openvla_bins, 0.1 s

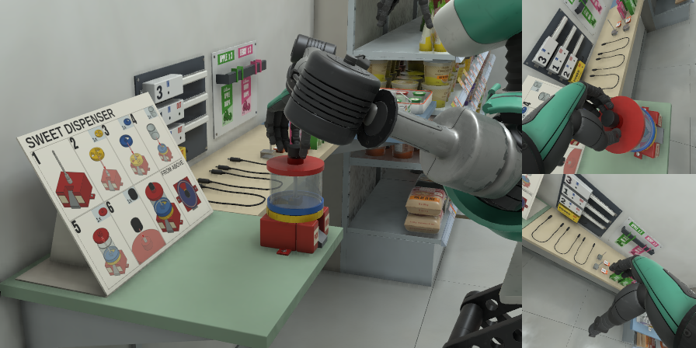R 342 -360 1597, 1 95 30, -89 -13 43, 96, tips 15 -12 123, 21 106 124, 4 106 125, -13 107 122, -28 104 102. L 72 -50 1292, 1 95 31, 31 29 -91, 37, tips 15 -22 124, 22 -74 125, 4 -74 125, -12 -72 122, -27 -74 109. Base. Camera 539, -1 -95 -30

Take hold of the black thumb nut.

128 128 128 128 128 128 255 128 128 128 128 128 128 128 128 128 128 128 128 128 128 128 126 127 129 128 108 121 100 128 128 128 127 128 128 128 128 128 128 128 128 128 128 128 128 128 128
